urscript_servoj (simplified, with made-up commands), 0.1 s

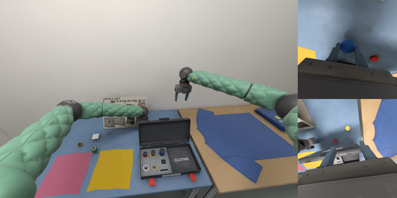R joints 84 41 -85 89 -95 90 -140, 881 -233 353, 0 0 -100, 12 -99 0, 69. L joints 77 23 -109 76 100 -69 -114, 797 47 45, -28 -8 -96, 27 -96 0, 41. Torso joints 858. Base. Camera 159 -1 836, 83 2 -56, 2 -100 0
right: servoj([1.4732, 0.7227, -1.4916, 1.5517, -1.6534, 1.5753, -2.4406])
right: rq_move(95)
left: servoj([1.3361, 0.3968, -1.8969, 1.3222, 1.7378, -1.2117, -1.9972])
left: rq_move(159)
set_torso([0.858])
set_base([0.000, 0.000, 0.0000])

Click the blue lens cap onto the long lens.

right: servoj([1.4742, 0.7220, -1.4915, 1.5520, -1.6531, 1.5765, -2.4397])
left: servoj([1.3662, 0.4604, -1.8870, 1.3612, 1.7568, -1.2224, -1.9602])
left: rq_move(191)
set_torso([0.857])
set_base([0.000, 0.000, -0.0004])
